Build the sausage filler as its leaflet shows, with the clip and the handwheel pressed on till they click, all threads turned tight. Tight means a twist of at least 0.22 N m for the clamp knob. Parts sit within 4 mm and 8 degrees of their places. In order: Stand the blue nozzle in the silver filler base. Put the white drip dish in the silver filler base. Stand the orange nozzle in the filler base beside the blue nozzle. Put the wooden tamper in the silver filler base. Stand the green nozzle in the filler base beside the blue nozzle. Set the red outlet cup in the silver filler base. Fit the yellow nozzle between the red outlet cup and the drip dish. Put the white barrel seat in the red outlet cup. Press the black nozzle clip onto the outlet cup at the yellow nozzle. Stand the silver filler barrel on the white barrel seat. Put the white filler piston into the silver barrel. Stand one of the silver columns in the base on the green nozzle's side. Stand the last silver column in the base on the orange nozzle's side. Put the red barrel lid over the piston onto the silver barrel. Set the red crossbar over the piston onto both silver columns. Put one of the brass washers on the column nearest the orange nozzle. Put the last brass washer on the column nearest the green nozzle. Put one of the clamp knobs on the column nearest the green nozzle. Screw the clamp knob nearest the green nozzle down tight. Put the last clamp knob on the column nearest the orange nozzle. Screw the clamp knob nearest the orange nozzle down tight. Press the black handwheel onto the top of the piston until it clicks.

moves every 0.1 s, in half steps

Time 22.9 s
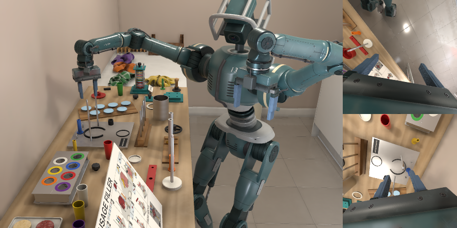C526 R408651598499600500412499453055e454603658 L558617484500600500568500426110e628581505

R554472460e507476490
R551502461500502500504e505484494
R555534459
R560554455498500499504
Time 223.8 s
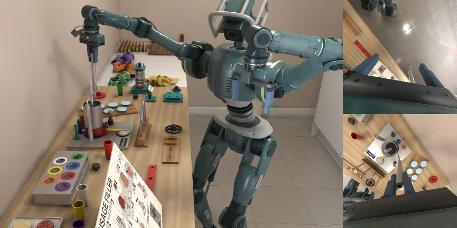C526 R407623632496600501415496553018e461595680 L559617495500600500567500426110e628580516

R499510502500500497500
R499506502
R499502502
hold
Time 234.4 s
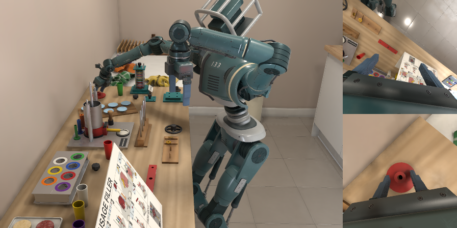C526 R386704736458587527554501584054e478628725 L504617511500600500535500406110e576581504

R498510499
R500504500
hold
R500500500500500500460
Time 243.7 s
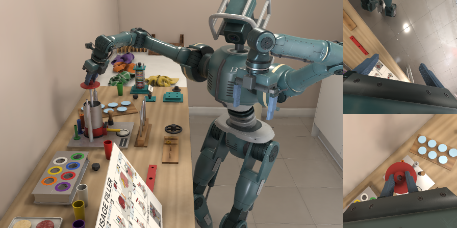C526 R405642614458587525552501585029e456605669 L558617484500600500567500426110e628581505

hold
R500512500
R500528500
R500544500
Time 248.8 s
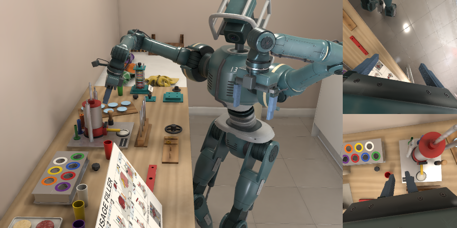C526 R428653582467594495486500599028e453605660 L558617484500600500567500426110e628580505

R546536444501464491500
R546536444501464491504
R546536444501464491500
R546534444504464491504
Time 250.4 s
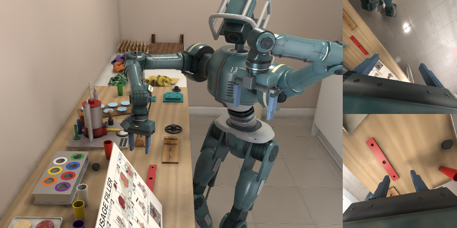C526 R468685535498600494405500532056e458619612 L558617484500600500567500426110e628581505

R543546452507466498500
R539544454506468499500
R529534464504474501500
R517522477504484501500
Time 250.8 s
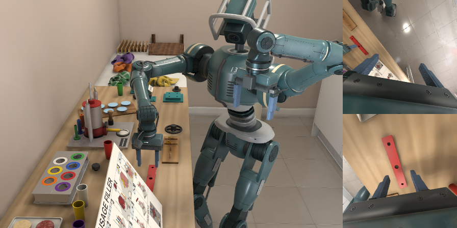C526 R476694525500600499400500509056e466625599 L558617484500600500567500426110e628581505

R508512489503492500500
R504506495500496500500
R501502498
R501500498
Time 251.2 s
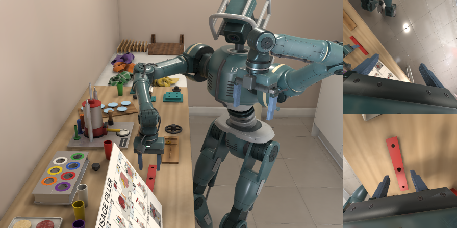C526 R477696524500600500400500505056e467627597 L558617484500600500567500426110e628581505

hold
hold
hold
R502516501
R503536500
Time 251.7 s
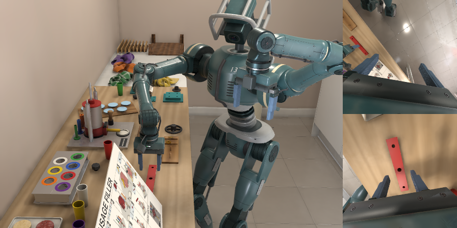C526 R477697524500600500400500505056e468627597 L558617484500600500567500426110e628581505

R503550500500502500500
R502552501
R502542501
R502530501
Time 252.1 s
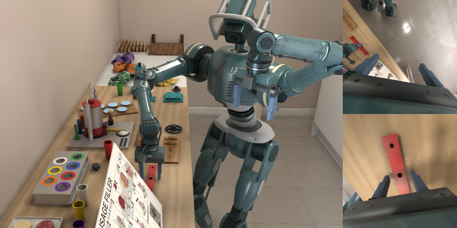C526 R477707524500600500400500506056e469633596 L558617484500600500567500426110e628581505

R500514500
R500504500
hold
R500500500500500500460
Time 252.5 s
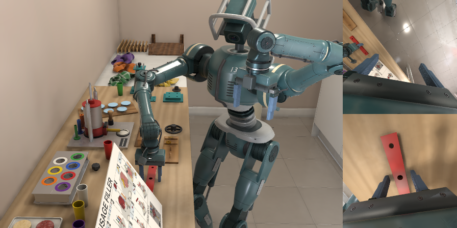C526 R478709524500600500400500506056e469634596 L558617484500600500567500426110e628581505

R500500500500500500460
R500500500500500500460
R500500500500500500460
R500500500500500500467
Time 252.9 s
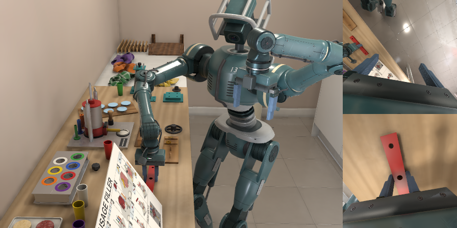C526 R478709524500600500400500506031e469634596 L558617484500600500567500426110e628581505

hold
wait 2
R500484500
R499464502
R491436509
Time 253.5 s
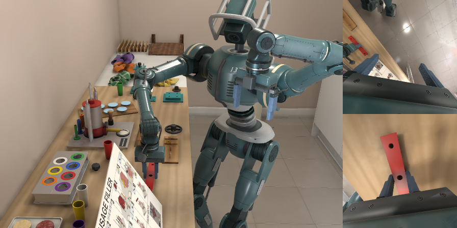C526 R477705524500600500400500506031e468632596 L558617484500600500567500426110e628581505

R483418520
R470412538
R460420555
R454428563e463452564
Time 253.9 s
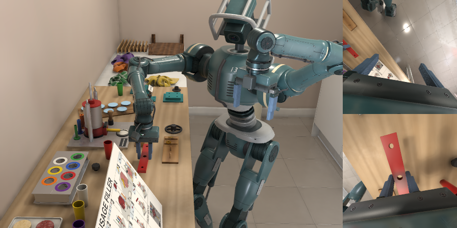C526 R470687533500600499400500506031e461622605 L558617484500600500567500426110e628581505

R450434568
R448440571503498500500
R444442573
R444446573
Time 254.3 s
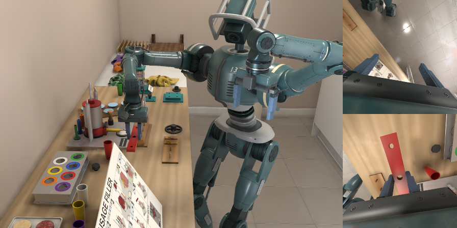C526 R459674548500600500400500505031e455614621 L558617484500600500567500426110e628581505

R444448576500500500500
R444448576
R444450576
R443450575
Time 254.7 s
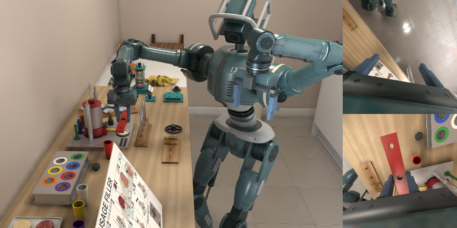C526 R447663565500600500400500505031e451611638 L558617484500600500567500426110e628581505

R443450575500498500500e499484569
R443448577e503484567
R443448577e505488561
R444450576
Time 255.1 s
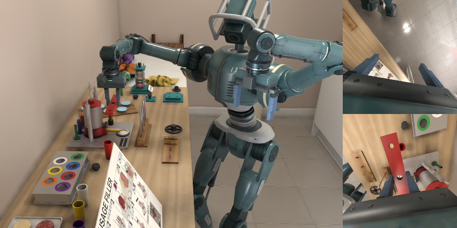C526 R435652581500600499400500504031e452608653 L558617484500600500567500426110e628581505

R444450573
R443450575502500501500
R444450576
R444448576
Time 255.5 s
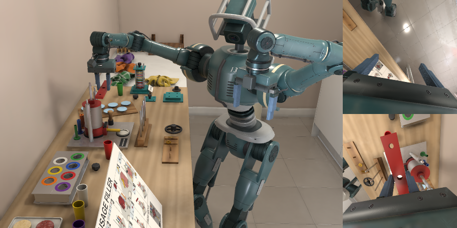C526 R423642598500600500400500504031e453607663 L558617484500600500567500426110e628581505

R446450574
R452456566501498498500
R457464555
R470486538
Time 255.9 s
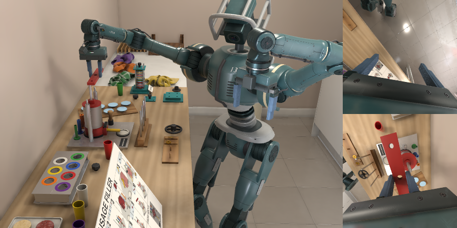C526 R413633611501600500400501503031e455606667 L558617484500600500567500426110e628581505

R485506521
R493510510
hold
hold
hold
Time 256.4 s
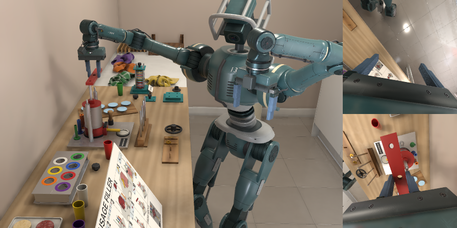C526 R412635613501600500400501503031e455607668 L558617484500600500567500426110e628581505

hold
hold
R502500497e503492502
hold
hold
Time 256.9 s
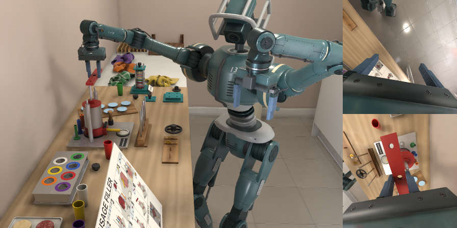C526 R412635613501600500400501503031e455606668 L558617484500600500567500426110e628580505

hold
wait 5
R487506501499500502500
R476514499
R472518502500502503500
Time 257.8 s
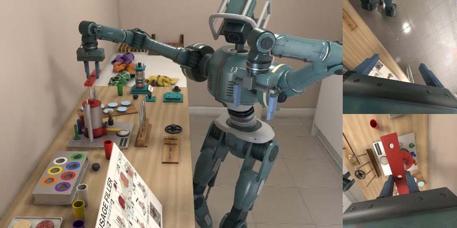C526 R409636613500600500400500503031e455606668 L558617484500600500567500426110e628580505

R474516501
R486510499499500502500
hold
hold
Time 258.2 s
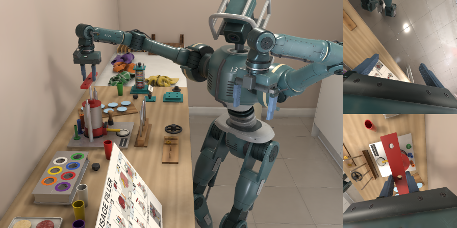C526 R406639613499600499400499503031e454607666 L558617484500600500567500426110e628580505

hold
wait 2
R500502500
R500508500
R500510500
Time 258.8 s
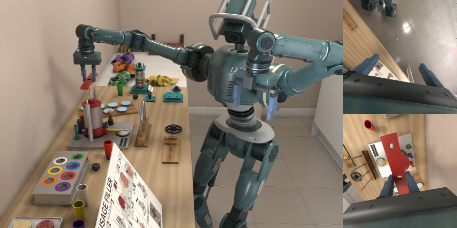C526 R406640613499600499400499503031e454607667 L558617484500600500567500426110e628580505

R500510500
R500510500
R500510500
R500510500
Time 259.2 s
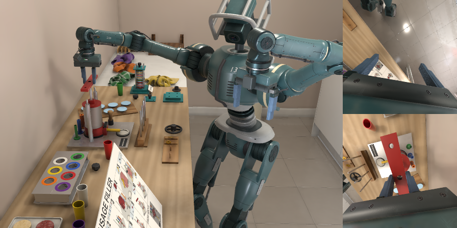C526 R406643613499600499400499503031e454608667 L558617484500600500567500426110e628580505

R500510500
R500508500
R502508501
hold
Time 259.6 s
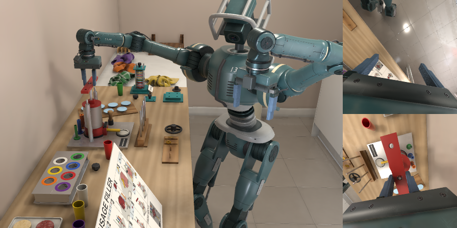C526 R406645613499600499400499503031e454609668 L558617484500600500567500426110e628580505

hold
hold
R500510500498500499500
R502522501
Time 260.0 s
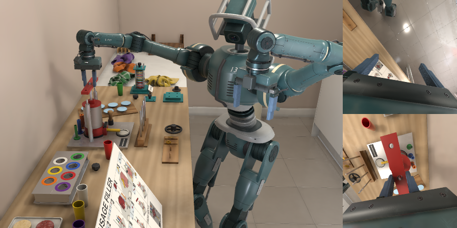C526 R406646613499600499400499503031e454610668 L558617484500600500567500426110e628580505

R502526504
R500524503
R502520501501500498500
R502516501
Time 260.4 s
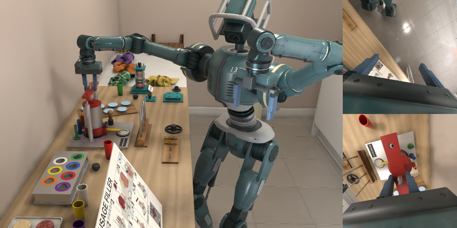C526 R406651613500600499400500503031e454612670 L558617484500600500567500426110e628580505

R500508500
hold
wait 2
R499502502
R500506503
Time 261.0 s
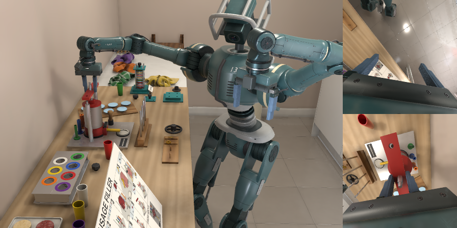C526 R406653613500600499400500503031e454613670 L558617484500600500567500426110e628580505

R500508503
R499508502
R500510500
R500510500
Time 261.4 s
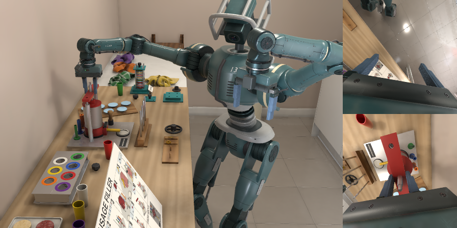C526 R406655614500600499400500503031e454613670 L558617484500600500567500426110e628580505

R502510501
R502510501
R500510500
R500510500
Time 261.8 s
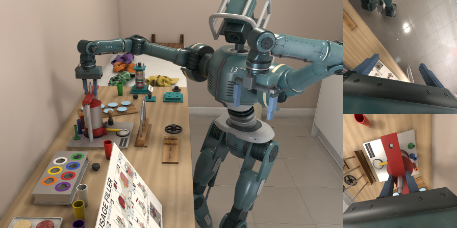C526 R406656614500600499400500503031e454614671 L558617484500600500567500426110e628580505

R500500500500500500500
hold
hold
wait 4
R501500498497500500500
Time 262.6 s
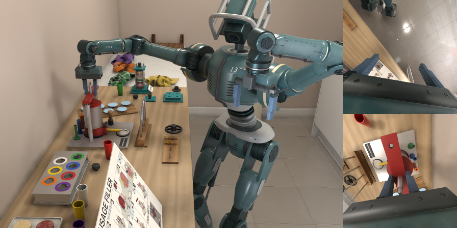C526 R406656614500600499400500503031e454614671 L558617484500600500567500426110e628580505

R501502498
R501502498498502499500
R503502500
hold
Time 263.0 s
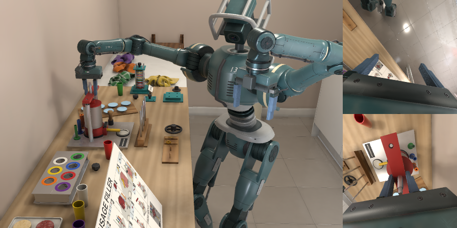C526 R406656614500600499400500503031e454614671 L558617484500600500567500426110e628580505

R503502502
hold
R500502503
hold
R499502502
R497502500
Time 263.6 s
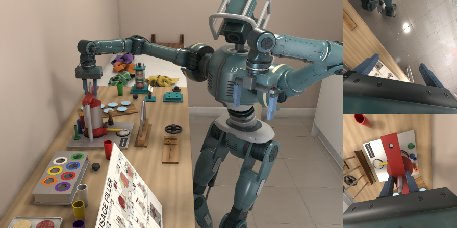C526 R406656614500600499400500504031e454614671 L558617484500600500567500426110e628580505

R498502499
R500502497
R502502497
R504502498
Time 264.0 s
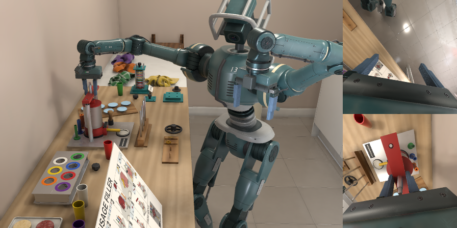C526 R406656614500600499400500504031e454614670 L558617484500600500567500426110e628580505

hold
R503502500
R502502501
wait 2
R500504500
R500508500
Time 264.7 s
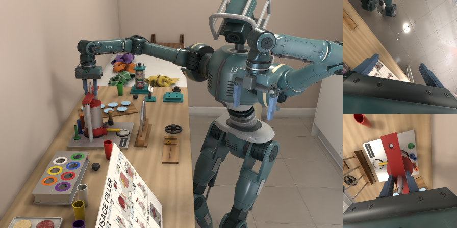C526 R406656614500600499400500504031e454614671 L558617484500600500567500426110e628580505

R500512500
R502516501
R502516501
R502518501
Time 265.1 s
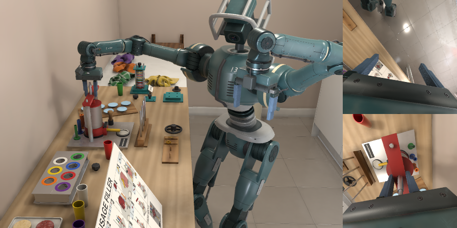C526 R406658614499600499400499504031e454615671 L558617484500600500567500426110e628580505

R500500500500500500500
R500500500498500499500
hold
hold
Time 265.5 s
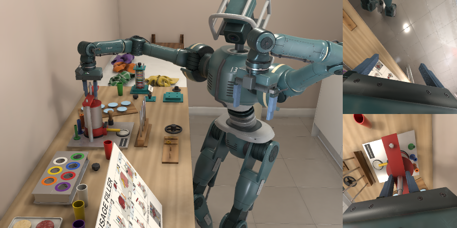C526 R406658614500600498400500504031e454615671 L558617484500600500567500426110e628581505

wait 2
R502500501501502498500
R503500500
hold
R504500501
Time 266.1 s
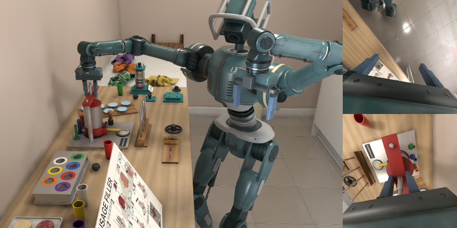C526 R406658614500600498400500504031e454615671 L558617484500600500567500426110e628580505

R506500502
R505500504
R504500505
R501500506
hold
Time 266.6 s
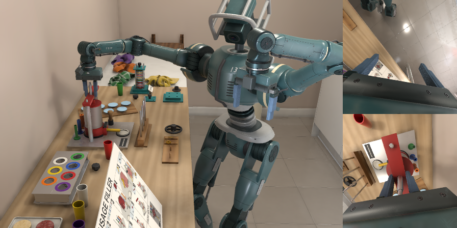C526 R406658614500600498400500504031e454615671 L558617484500600500567500426110e628580505

R498500503
R499500502
R498500499
R501500498
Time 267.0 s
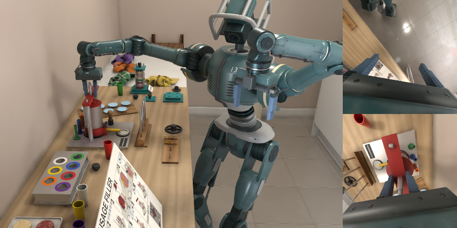C526 R406658613500600498400500504031e454615671 L558617484500600500567500426110e628580505

hold
R506500499
R506500502
hold
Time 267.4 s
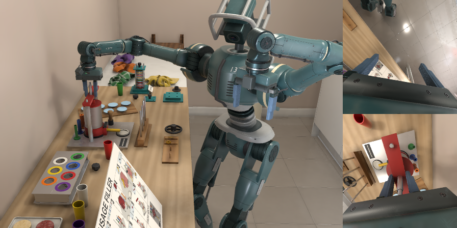C526 R406658613500600498400500504031e454615671 L558617484500600500567500426110e628580505

R502500504
hold
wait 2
R502502501
R502506501
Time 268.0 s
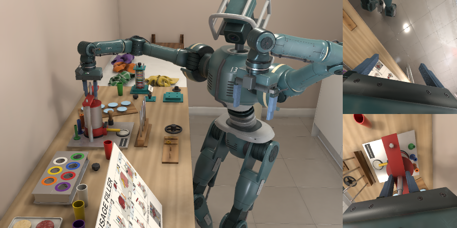C526 R406658614500600498400500504031e454615671 L558617484500600500567500426110e628580505

R502510501
R502512501
R500500500500500500500
R500496500503500500500
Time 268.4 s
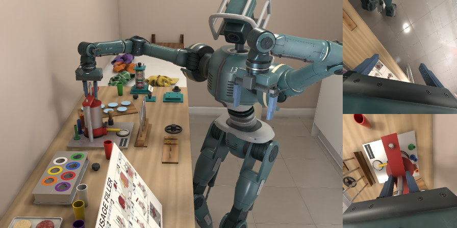C526 R406659614500600497400500504031e454615672 L558617484500600500567500426110e628580505

hold
hold
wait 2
R500500500496502499500
R501500498493502500500
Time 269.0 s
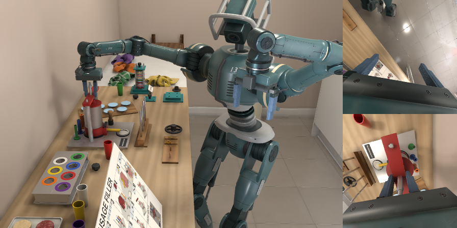C526 R406658613500600497400500504031e454615671 L558617484500600500567500426110e628580505

R503500500
R504500501497500500500
R505500504
R504498505
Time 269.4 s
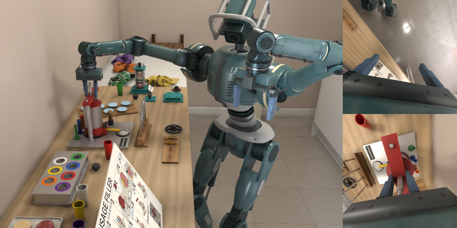C526 R406659613499600495400499504031e454616673 L558617484500600500567500426110e628580505

R502498507
R501498506
R498498503
R496498502
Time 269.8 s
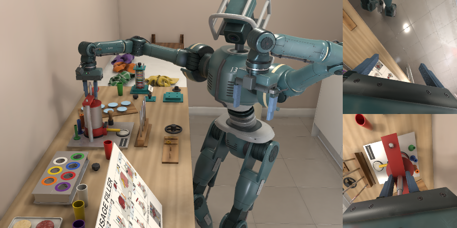C526 R406659614500600494400500504031e454616673 L558617484500600500567500426110e628580505

R497498500
R498498499
R500498497
R502500497
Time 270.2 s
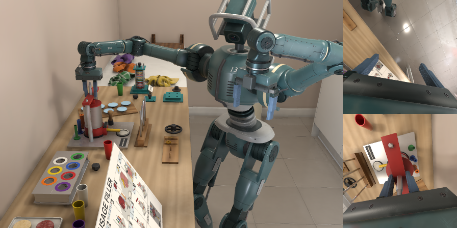C526 R405659614500600495400500504031e454616672 L558617484500600500567500426110e628580505

R504500498
R506498502
R503498502
R500498503
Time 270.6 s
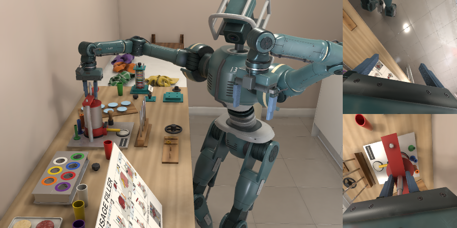C526 R406659613499600494400500504031e454616673 L558617484500600500567500426110e628580505

R500498503
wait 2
R502500501
R502502501501500498500
R502504501
